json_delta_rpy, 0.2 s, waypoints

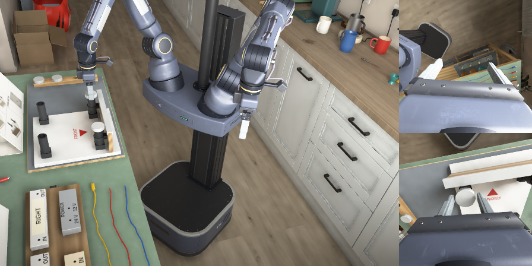R 380 -285 991, 0 -1 -100, 61 79 -1, 55. L 355 416 1196, 0 0 -100, 87 50 0, 110. Base. Camera 1200 806 1879, -65 -42 -63, -60 79 9

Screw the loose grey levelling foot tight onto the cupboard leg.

{"right": {"position": {"x": -0.3, "y": 0.7, "z": -0.1}, "rotation": {"roll": 0.0, "pitch": 0.0, "yaw": -0.2}, "grip": 0.39}}
